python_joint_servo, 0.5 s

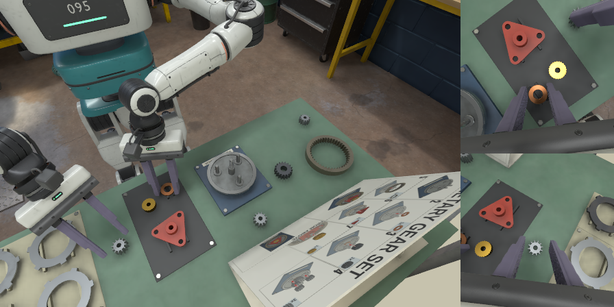R joints 59 31 -54 95 -127 79 19, 600 -103 54, 45 27 -85, 52 -86 0, 48. L joints 88 22 -95 94 -104 76 55, 511 39 24, 23 -8 -97, -34 -94 0, 39. Torso joints 355. Camera 863 72 591, -55 23 -81, 41 91 -2
right.servo_j([1.024, 0.535, -0.941, 1.661, -2.221, 1.383, 0.337])
right.gripper.move(0.048)
left.servo_j([1.537, 0.383, -1.660, 1.649, -1.810, 1.330, 0.957])
left.gripper.move(0.039)
torso.move(0.355)

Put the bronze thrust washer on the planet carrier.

left.servo_j([1.568, 0.429, -1.637, 1.671, -1.780, 1.364, 0.967])
left.gripper.move(0.000)
